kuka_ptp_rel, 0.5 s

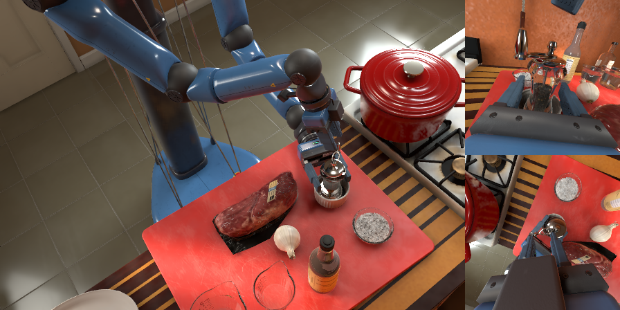R joints -35 44 74 -1 -98 3, 614 157 208, 29 17 -94, 52 -85 0, 32. L joints -2 2 78 120 -19 59, 650 133 88, 95 -31 0, -31 -95 0, 69. Torso joints 757. Camera 1044 -306 1046, -53 24 -81, 57 81 -12

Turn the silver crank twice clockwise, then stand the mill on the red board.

R: PTP_REL {A1 -1.33, A2 1.64, A3 -3.45, A4 -0.46, A5 1.75, A6 1.25}
L: PTP_REL {A1 0.07, A2 0.06, A3 -0.17, A4 0.65, A5 -0.15, A6 -0.36}
